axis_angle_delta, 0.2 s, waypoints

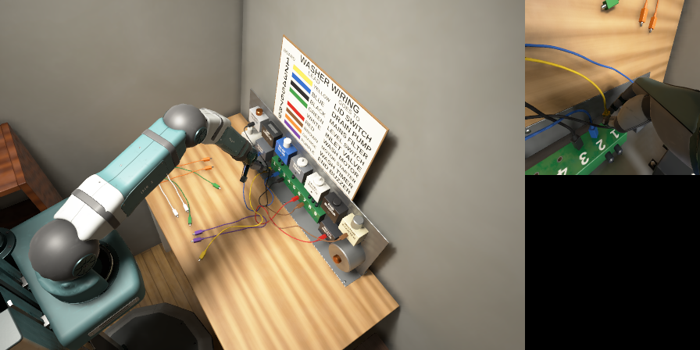R 726 117 73, 62 -47 -63, 7 83 -56, 0, tips 14 37 124, 16 58 125, 7 45 63. Base. Camera 110 -425 1134, 44 40 -80, 73 -68 7

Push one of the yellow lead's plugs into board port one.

position: 0.2 0.0 0.0; rotation: 0.38 -0.72 -0.58 0.9; gripper: 0.1; thumb: 0.3 2.6 -1.1; index: 0.5 -2.4 -1.1; middle: 0.0 0.0 0.0
base: 0.0 0.0 0.0
